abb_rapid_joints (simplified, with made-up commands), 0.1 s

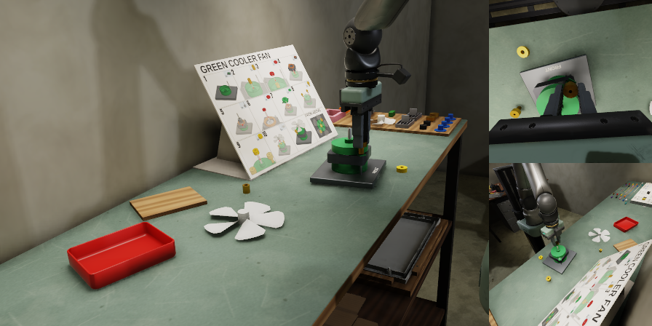R joints -2 15 -21 123 8 43 158, 423 -119 96, 0 0 -100, 5 100 0, 24. Torso joints 509. Base. Camera 79 846 404, 53 -78 -33, -84 -54 -7
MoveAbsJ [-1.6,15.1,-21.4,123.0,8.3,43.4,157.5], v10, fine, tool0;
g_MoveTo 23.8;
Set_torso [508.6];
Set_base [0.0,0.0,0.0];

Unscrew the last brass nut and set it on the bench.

MoveAbsJ [-0.7,15.1,-20.3,123.0,7.8,43.4,152.0], v50, fine, tool0;
g_MoveTo 0.0;
Set_base [0.0,-0.2,0.0];
